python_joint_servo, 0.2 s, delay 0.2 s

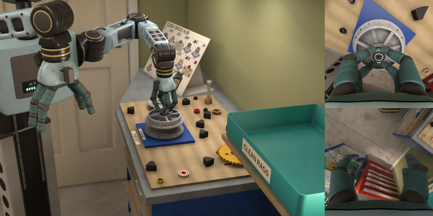R joints 132 17 -125 49 -48 102 114, 560 -191 372, 0 0 -100, 0 100 0, 112, tips 19 -66 131, 19 66 131, -19 66 131, -19 -66 131. L joints 72 107 -76 135 -88 84 28, 301 388 118, 0 0 -100, 100 -1 0, 8, tips 20 11 130, 19 -13 131, -19 -12 130, -19 11 130. Torso joints 718. Base. Camera 1347 -639 785, -65 64 -41, 70 72 0
right.servo_j([2.297, 0.295, -2.188, 0.861, -0.829, 1.778, 1.994])
right.gripper.move(0.112)
right.move_thumb(0.019, -0.066, 0.131)
right.move_index(0.019, 0.066, 0.131)
right.move_middle(-0.019, 0.066, 0.131)
right.move_ring(-0.019, -0.066, 0.131)
left.servo_j([1.259, 1.875, -1.324, 2.362, -1.544, 1.468, 0.485])
left.gripper.move(0.008)
left.move_thumb(0.020, 0.011, 0.130)
left.move_index(0.019, -0.013, 0.131)
left.move_middle(-0.019, -0.012, 0.130)
left.move_ring(-0.019, 0.011, 0.130)
torso.move(0.718)
base.move(0.000, 0.000, 0.000)

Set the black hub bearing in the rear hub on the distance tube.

left.servo_j([1.250, 1.868, -1.333, 2.358, -1.557, 1.455, 0.489])
left.gripper.move(0.000)
left.move_thumb(0.019, 0.001, 0.126)
left.move_index(0.021, 0.004, 0.123)
left.move_middle(-0.017, 0.005, 0.122)
left.move_ring(-0.017, -0.005, 0.122)
